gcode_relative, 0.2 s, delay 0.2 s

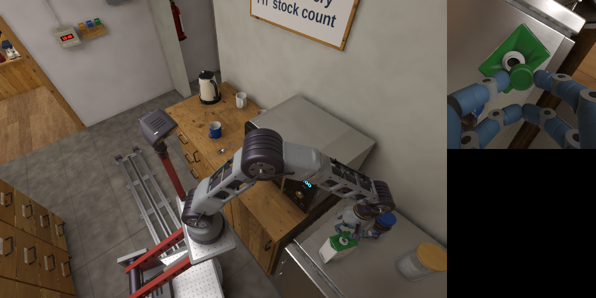R 745 -260 1104, -1 1 -100, -69 73 1, 21, tips 18 -18 146, 18 19 146, -18 6 142, -18 -6 142. Base. Camera 269 -431 1978, 15 64 -75, 94 -33 -9

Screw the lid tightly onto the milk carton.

G91 G1 X0.7 Y0.2 Z0.2 A0.0 B0.0 C0.0 S6.6
